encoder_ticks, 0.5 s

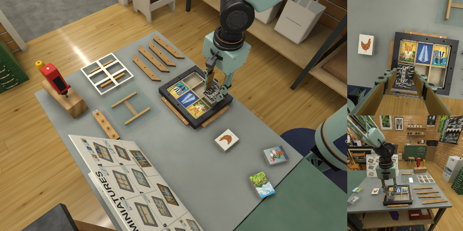R joints 46 32 109 0 39 134, 526 -509 904, 0 0 -100, 1 -100 0, 54. Torso joints 29. Base. Camera 976 -209 1583, -32 -39 -86, -78 62 1
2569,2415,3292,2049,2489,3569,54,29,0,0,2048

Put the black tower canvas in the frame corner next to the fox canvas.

2569,2423,3298,2049,2473,3568,48,29,0,0,2048
